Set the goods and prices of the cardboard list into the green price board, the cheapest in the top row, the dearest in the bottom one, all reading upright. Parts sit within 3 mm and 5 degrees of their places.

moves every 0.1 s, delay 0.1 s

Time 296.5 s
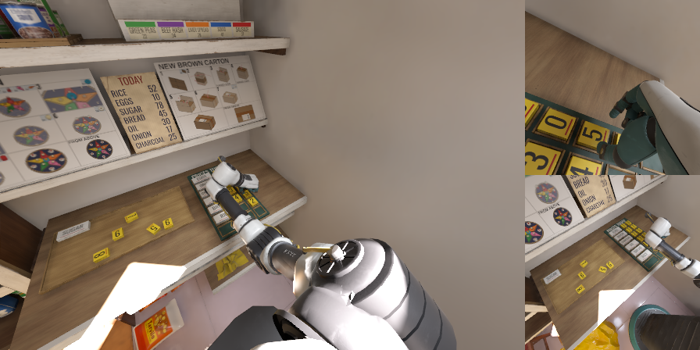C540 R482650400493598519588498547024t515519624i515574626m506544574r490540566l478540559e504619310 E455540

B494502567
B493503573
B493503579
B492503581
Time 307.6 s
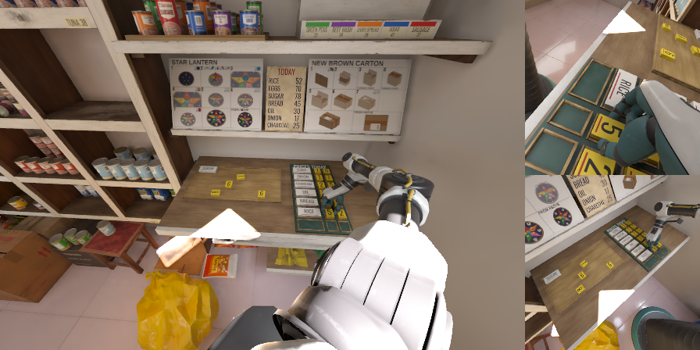C540 R573657372496594467400498507018t515523624i515568625m506545563r490543556l478542551e581576321 E455540

Rt500496500i500504500
hold
hold
Rt500498500
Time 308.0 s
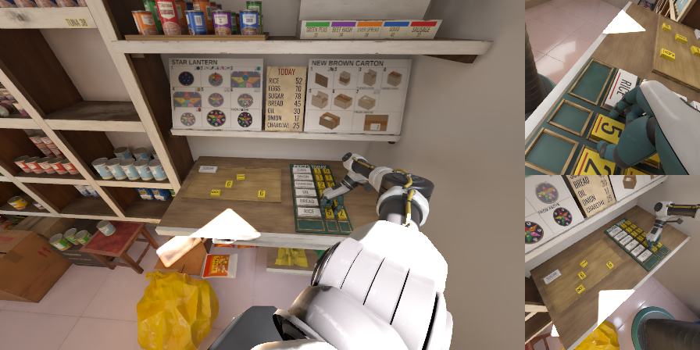C540 R573657372495594467400498507024t515520624i515573626m506545563r490543556l478542551e581576321 E455540

R498497498
R498494498
R499490498
R499485497
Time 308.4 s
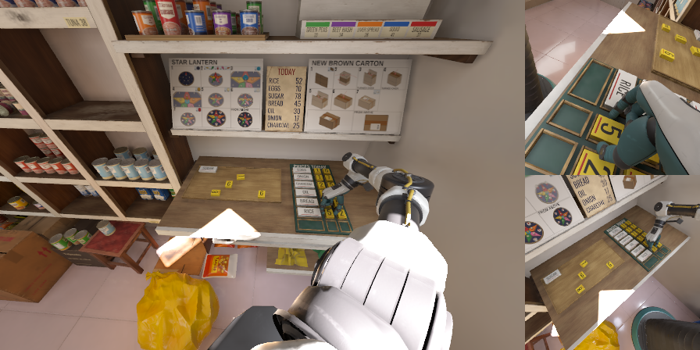C540 R573657372495594467400498508025t515519624i515573626m506545563r490543556l478542551e581576321 E455540

R498481497t500501500i500501500m500499505r500498504l500499504
R487481501501500500500m500499506r500499503l500499503
R473484507503500500500m500500506r500498506l501498505
R458488512504500499500m500500506r500500504l501499502
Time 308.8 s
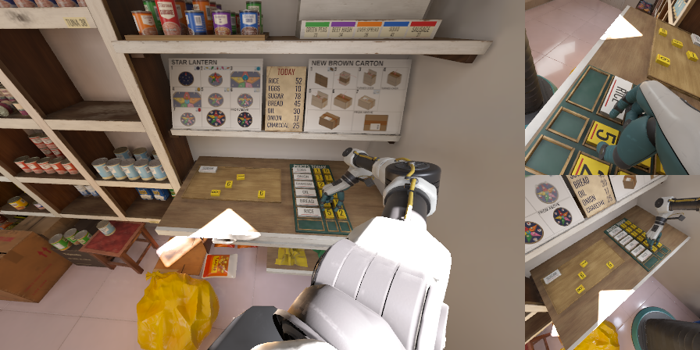C540 R571651373496595468400498507024t515519624i515574626m506544568r490542559l478541554e583568322 E455540

R450490516505500499500m500500505r500500504l500500502
R445492518506500500500m500500502r500500502l500500502
R444494518506500500500m500500502r500500502
R444495517506500500500r500500502
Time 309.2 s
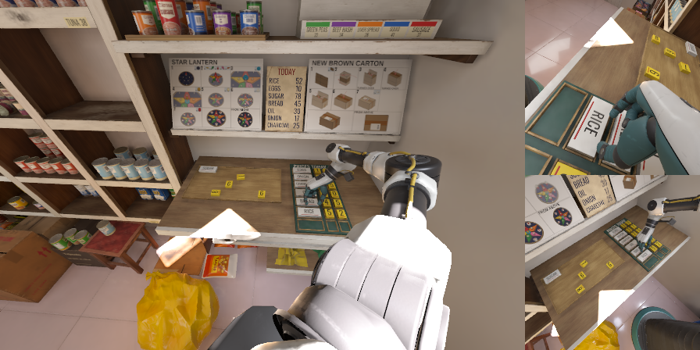C540 R553649380496597474400498507024t515519624i515574626m506544572r490541564l478540557e582565324 E455540

R443495518507501500500l500500502
R443495518507500500500r500499501
R443496517507500500500r500499501l501500501
R443496516507500499500l501500501
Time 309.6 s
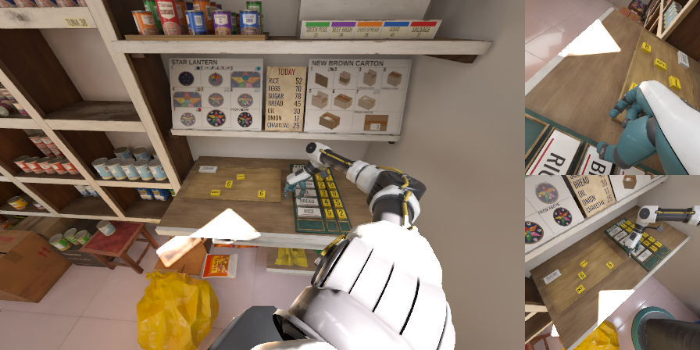C540 R531647388497598482400498507024t515519624i515574626m506544574r490541566l478539559e578578323 E455540

R443496515507500499500
R443497514507500499500
R442498513507499500500
R442499512507499500500
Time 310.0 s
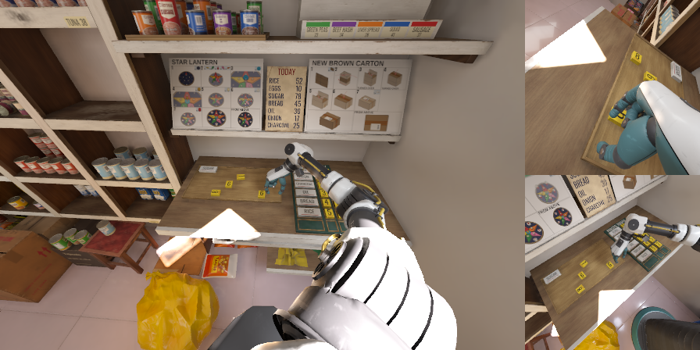C540 R510647394498599490400498506024t515519624i515574626m506544574r490540566l479539560e565594325 E455540

R442499511507499499500
R442499510507499499500
R442500508507499499500
R442501507507499500500
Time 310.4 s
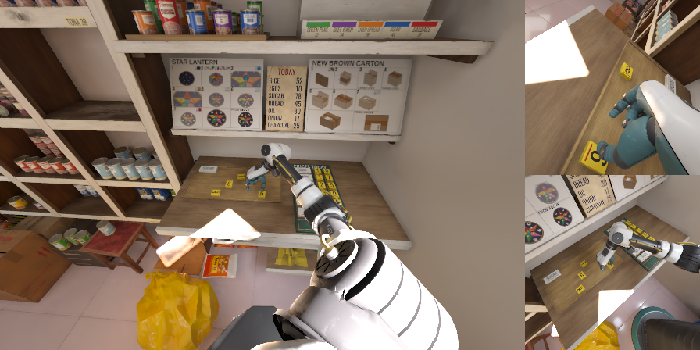C540 R488647399498600498400498505024t515519624i515574626m506544574r490540566l479539560e544604327 E455540

R442501506507499500500
R442501505507499500500
R443501504508499500500
R442502503508499500500
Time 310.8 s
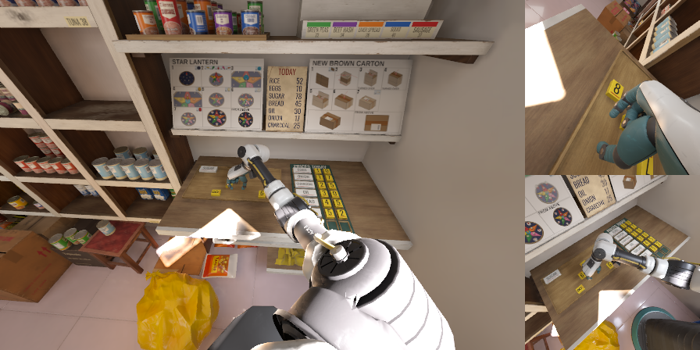C540 R466648403498600507400498503024t515519624i515574626m506544574r490540566l479539560e522606328 E455540

R443501502507499500500
R448501501506499500500
R458501501506499500500
R474500500
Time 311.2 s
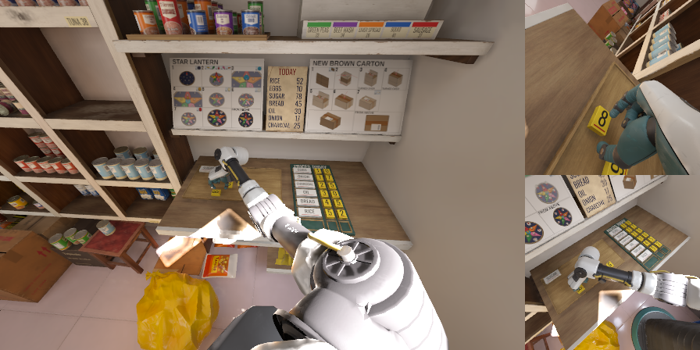C540 R445649404498599515400498502024t515519624i515574626m506544574r490540566l479539560e503602327 E455540

hold
hold
hold
hold
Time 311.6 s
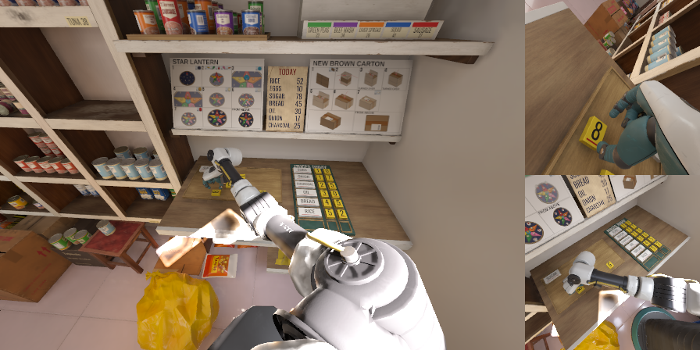C540 R441650405498598517400498501024t515520624i515574626m506544574r490540566l479539560e498600326 E455540

hold
R499501498t500496501i500504500
R500504499t500494501i500506500
R500506499t500495500
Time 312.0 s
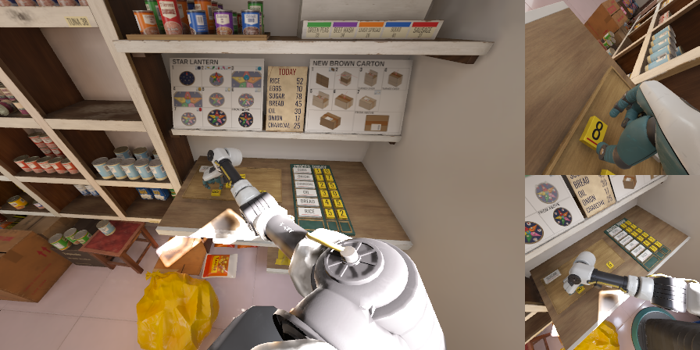C540 R441650405498598517400498501028t515517624i515576626m506544574r490540566l479539560e498600326 E455540

R501507499
R501508499
R500510498
R500509498
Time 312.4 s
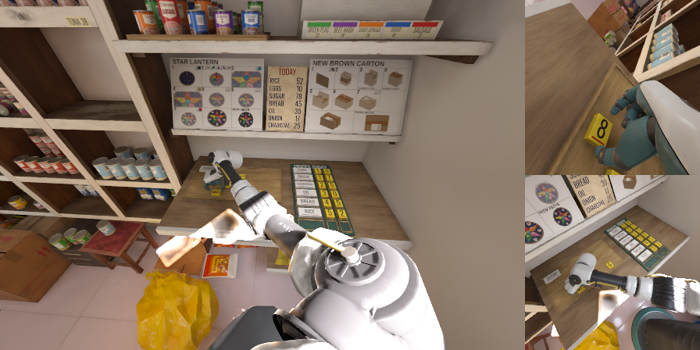C540 R441654405498598517400498501033t515514624i515580626m506544574r490540566l479539560e497599327 E455540

R500508498
R500506499
R500504498
hold
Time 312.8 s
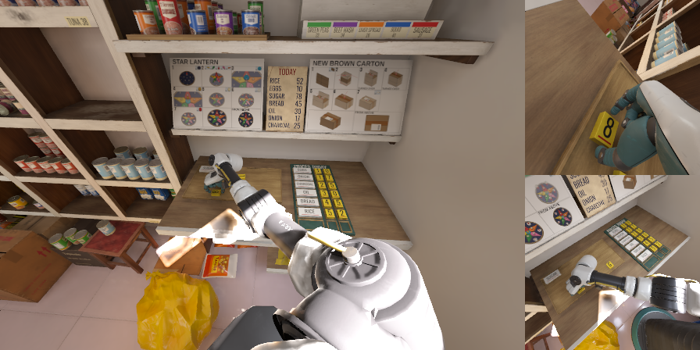C540 R441658405498598517400498501033t515514624i515580626m506544574r490540566l479539560e496597327 E455540

hold
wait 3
R501498498
R501498497
hold
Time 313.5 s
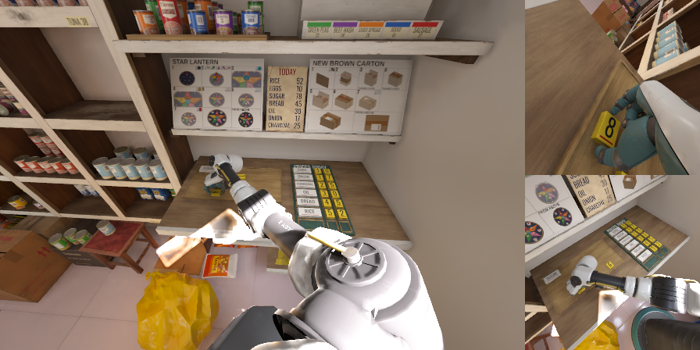C540 R441658405498598517400498501033t515514624i515580626m506544574r490540566l479539560e496597327 E455540

hold
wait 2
Rt500506500i500495500
hold
Ri500495500
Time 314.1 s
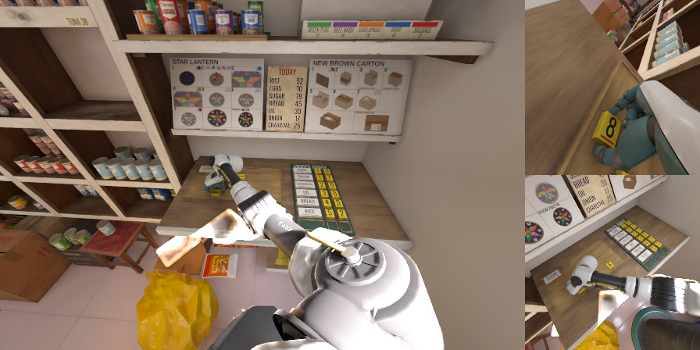C540 R441658405498598517400498501031t515515624i515579626m506544574r490540566l479539560e496598327 E455540

Rt500504500i500496500
Rt500502500
Rt501506499i501492499m500500498r500500498l500500498
Rt501511498i501488497m500500497r500500497
Ri501489498m500500497r500500497l501500497
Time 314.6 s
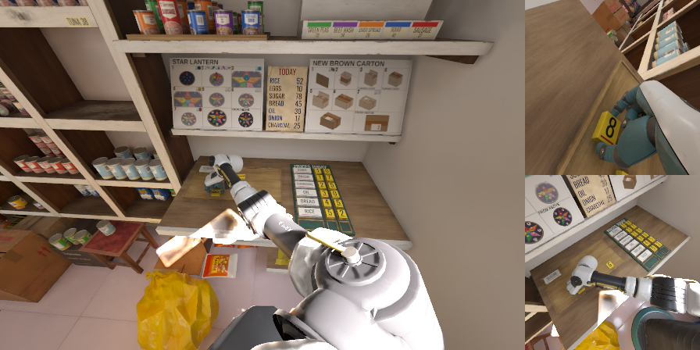C540 R441658405498598517400498501025t515519624i515574626m506544573r490540565l479540559e496598327 E455540

R500496498t501513498i501488498m500500497r500500497
R501492498m500500497r500500497l501500498
R501486498m500500497r500500497l500500498
R501482498500501499500m500500497r500500497l500500498
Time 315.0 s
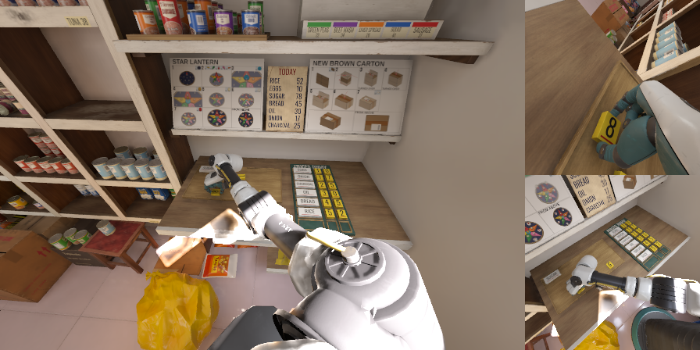C540 R441657405498598518400498501024t515519624i515573625m506544569r490540561l479540556e496598326 E455540

R506482496500503499500
R516484493500508500500m500500497r500501497l500501498
R528487490500513500500
R538490487500518500500
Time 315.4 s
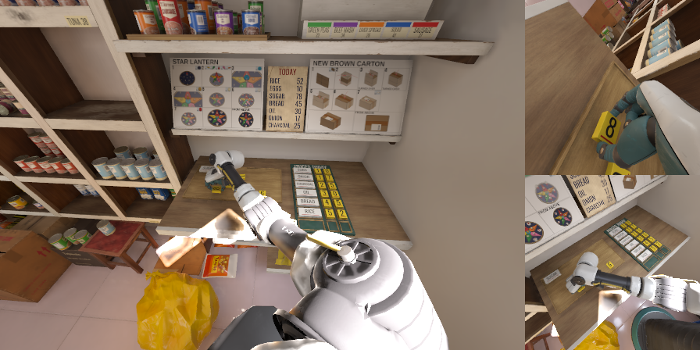C540 R445651404500598518400498508024t515520624i515574625m506544565r491540558l479540553e501603325 E455540

R543493484500520500500m500501498r499501499l500501498
R545496483500521500500
R544497484500521500500
R544499484500522500500t500512498r500501499
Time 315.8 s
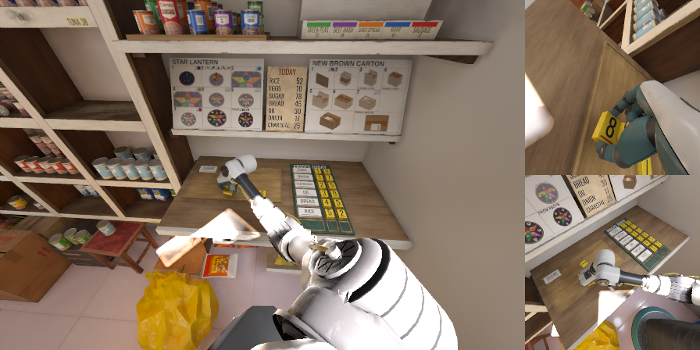C540 R461649399504598517406498533025t515520624i515574625m506545563r490541557l478541551e517617317 E455540

R544499485500522500500
R545499484500522500500
R545498485500521499500
R545498484499521499500
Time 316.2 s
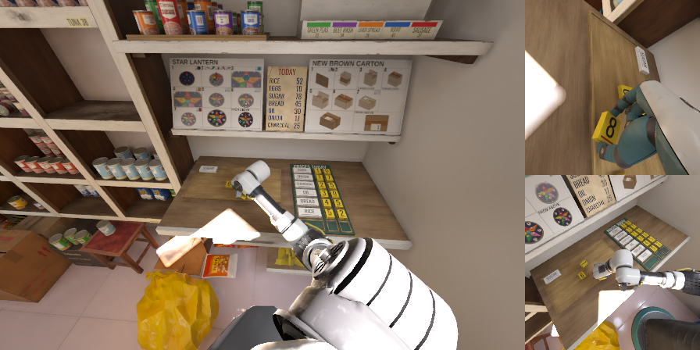C540 R478650393509598516419498559025t514520624i515574625m506545563r490542556l478541551e536622310 E455540

R544498485499521500500
R544499485500522500500
R542499486500521500500
R536498487500518500500
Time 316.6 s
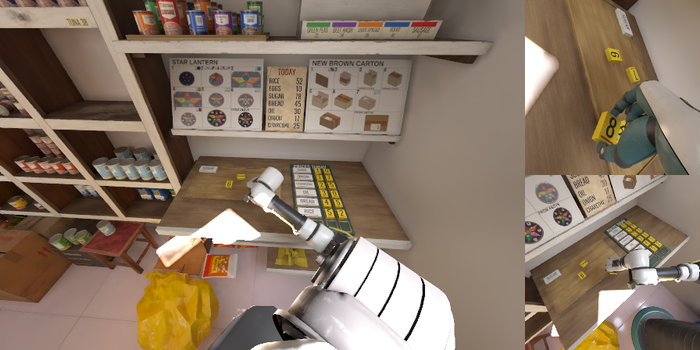C540 R495649387513598512439498579025t514520624i515573625m506545563r490542556l478541551e555620306 E455540

R526498490500513500500
R514499494
hold
R499499500499501499500
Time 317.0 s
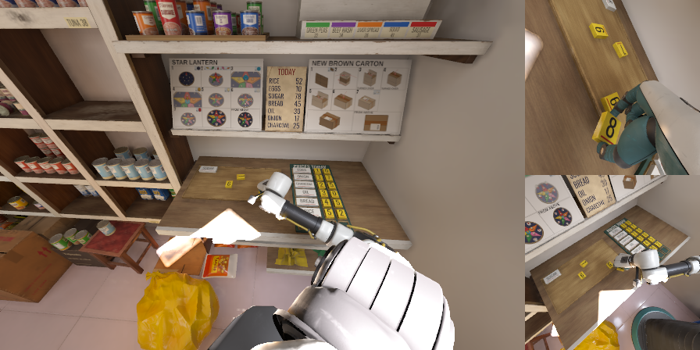C540 R504649384514598511451498587025t514520624i515573625m506545563r490542556l478541551e567614304 E455540

hold
hold
hold
B500500494
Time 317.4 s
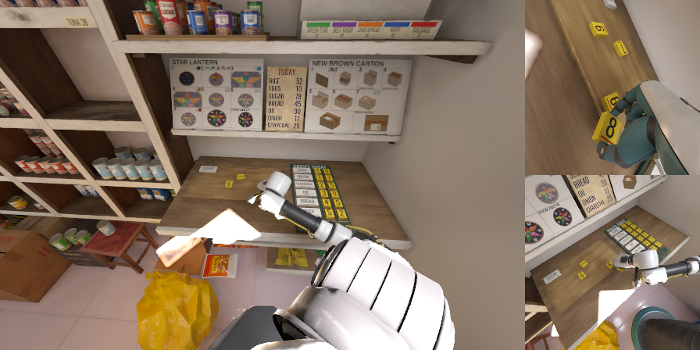C540 R504649384515598510452499588025t514520624i515573625m506545563r490542556l478541551e567614304 E455540

B500500483
B501500467
B501500453
B501500441
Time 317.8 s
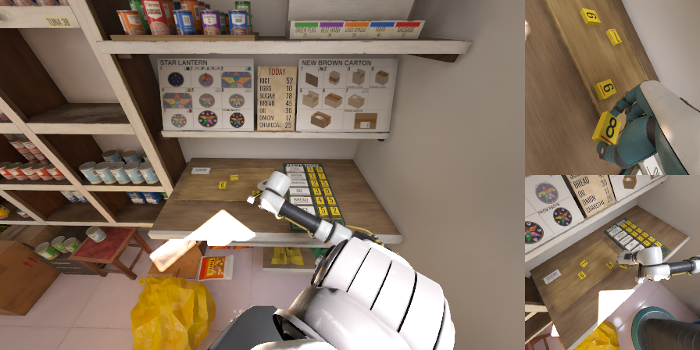C540 R504649384515598509452499588025t514520624i515574625m506545563r490542556l478541551e566615305 E455540

B501501433
B501501426
B501501423
B501500423
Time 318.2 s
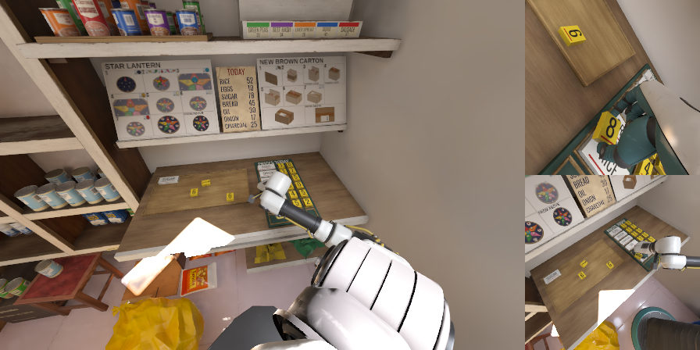C540 R504649384515598509452499588025t514520624i515573625m506545563r490542556l478541551e565614306 E455540

B501500425
B501500433
B501500442
B501500454
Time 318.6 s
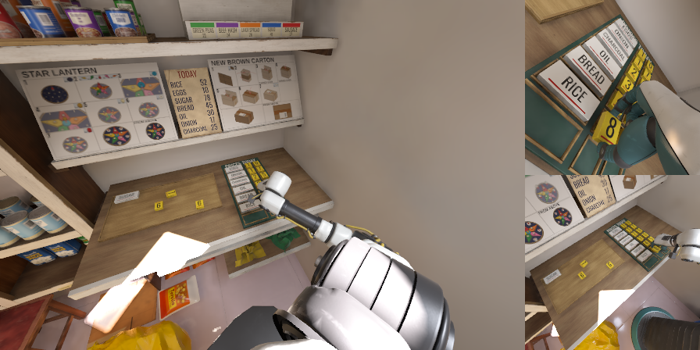C540 R504649384515598509452499588025t514520624i515573625m506545563r490542556l478541551e565614306 E455540

B500500467
B500501483
hold
hold
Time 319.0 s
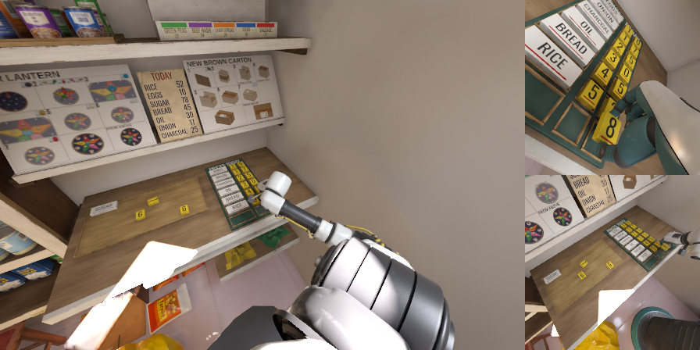C540 R504649384515598510452499588025t514520624i515573625m506545563r490542556l478541551e567614304 E455540

hold
hold
hold
hold
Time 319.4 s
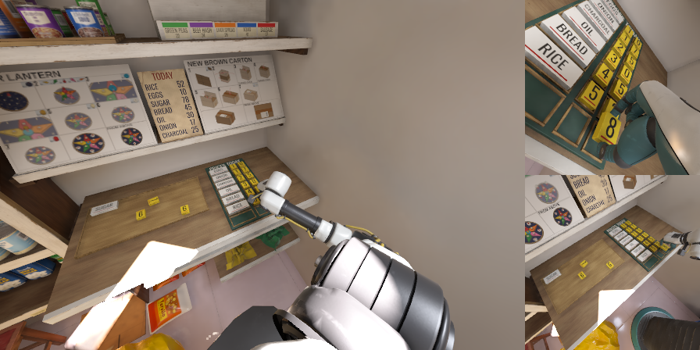C540 R504650384515598509452499588025t514520624i515573625m506545563r490542556l478541551e567614304 E455540

R507503499501501500500
R513508499501502501500
R513512499
R506511499
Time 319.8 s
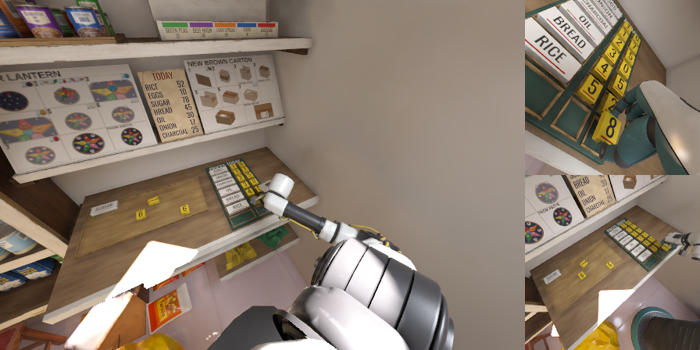C540 R507652384515598510453498588025t514520624i515573625m506545563r490542556l478541551e570612304 E455540

R500511499
R498509499
R498507499
R499505500
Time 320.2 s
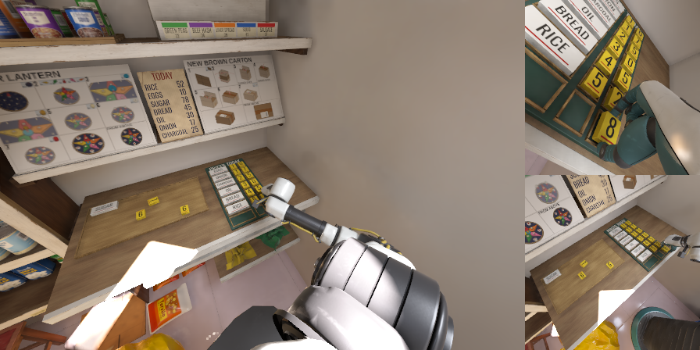C540 R508656384514598510453498588025t514520624i515573625m506545563r490542556l478541551e570613302 E455540

R500503500
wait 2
R499500499t501506499i501494499
Rt500499500i500499500
Rt500498500i500502500
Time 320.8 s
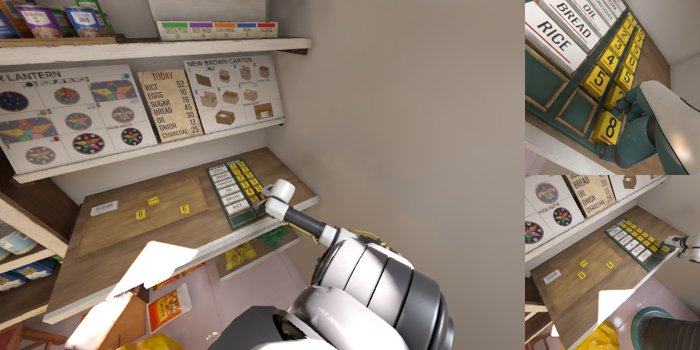C540 R508657384514598510453498588025t515519624i515574625m506545563r490542556l478541551e570615301 E455540

Rt500496500i500504500
Ri500504500
hold
Ri500503500
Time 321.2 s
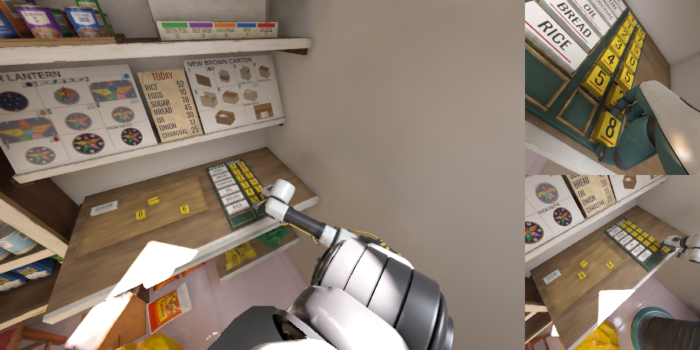C540 R508657384514598510453498588031t514515624i515576625m506545563r490542556l478541551e570615301 E455540

hold
R499497500i500503500
R499493500i500504500
R499487500
R499483500i500502500
R492481501500502501500i500500501
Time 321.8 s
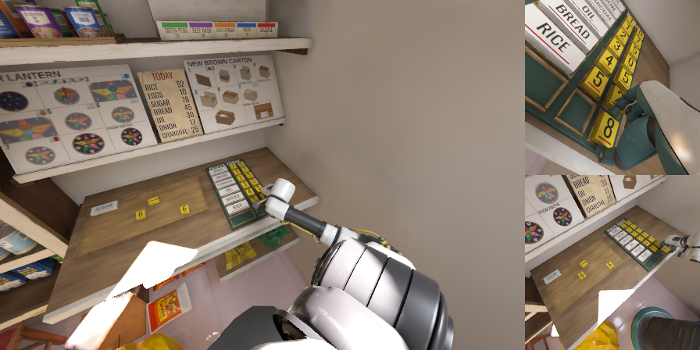C540 R508656384514598510453498588032t514515624i515580625m506545563r490542556l478541551e571613302 E455540

R479482502499506502500i500499500m500499504r500499502l500499502
R464485503498510505500m500500506r500498506l500498505
R452488505497513506500i500499500m500500506r500499506l500499504
R445492506497515507500m500500506
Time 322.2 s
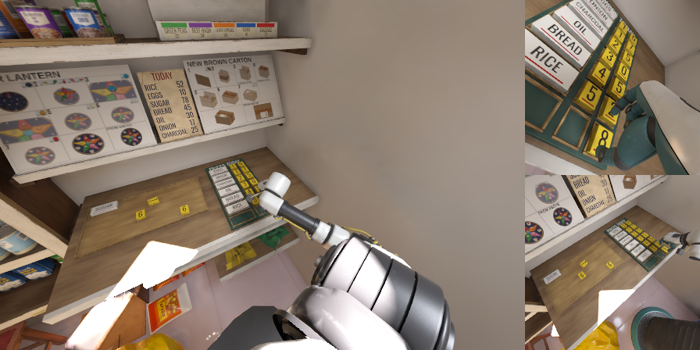C540 R501649385512599508459497591032t514515624i515579625m506544567r490541559l478540553e562618303 E455540

R442493506497516507500m500499505r500500502l501500502
R443496505498517508500r500500502
R444496504499517508500m500500502r500500502l500500502
R445499504500517508500r500500502l500500502
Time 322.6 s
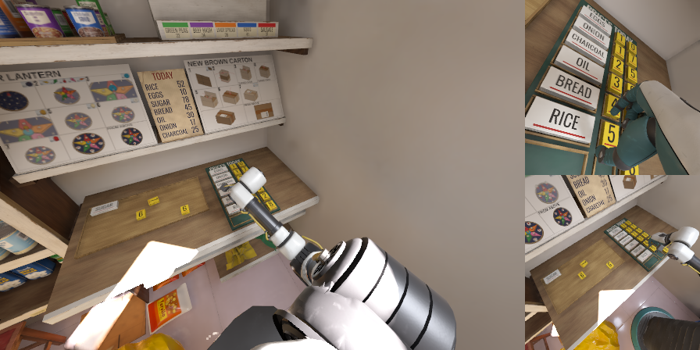C540 R481647387503600502479498598032t514515624i515579626m506543573r490540563l479540557e530628302 E455540

R444500504500516508500r500500502
R445503504500516508500
R445504504501516509500l500500501
R450504503501515508500
